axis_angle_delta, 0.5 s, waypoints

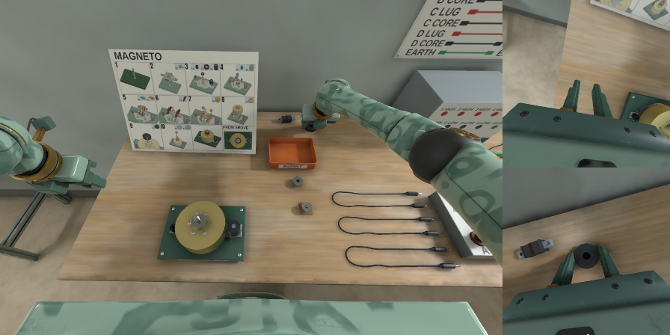R 696 -222 15, 42 -1 -91, -2 -100 0, 44. L 387 379 120, 27 0 -96, 0 -100 0, 24. Base. Head 0 55. Camera 139 0 539, 57 0 -82, 0 -100 0

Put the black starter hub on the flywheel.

right position: -0.9 0.8 3.3; rotation: -0.01 0.01 1.00 4.0; gripper: 3.4
left position: 0.0 0.0 0.0
base: 0.0 0.0 0.0
